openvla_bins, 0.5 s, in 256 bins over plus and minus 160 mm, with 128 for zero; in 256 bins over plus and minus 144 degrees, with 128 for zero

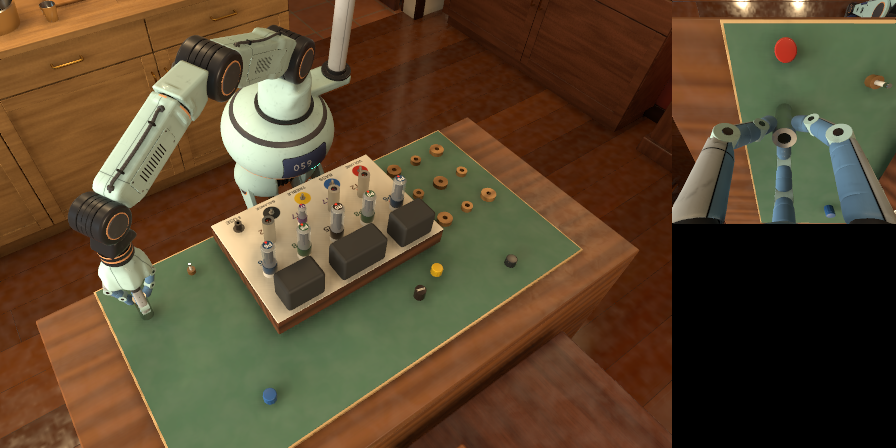R -398 152 1071, -3 64 77, 100 -4 7, 22, tips 0 -18 147, 16 9 147, -18 10 146. Base. Camera 999, 3 -64 -77

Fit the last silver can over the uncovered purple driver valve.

132 114 114 128 128 128 9 128 135 123 120 123 121 137 123 121 128 128 128
